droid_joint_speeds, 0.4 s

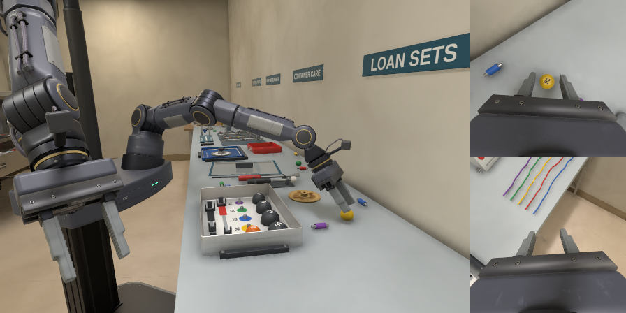R joints -10 26 -47 101 35 14 139, 532 -468 172, 57 -23 -79, -38 -93 0, 51. L joints -19 86 -59 33 54 39 158, 811 107 48, 58 -10 -81, -17 -98 -1, 49. Torso joints 526. Base. Camera 807 -670 366, -39 89 -24, 92 39 -3

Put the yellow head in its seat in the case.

[0.00, 0.00, 0.00, 0.00, 0.00, 0.00, 0.00, 0.54, 0.06, 0.11, 0.03, -0.07, 0.00, -0.08, 0.02, 0.49, 0.000, 0.000, 0.000, 0.000]
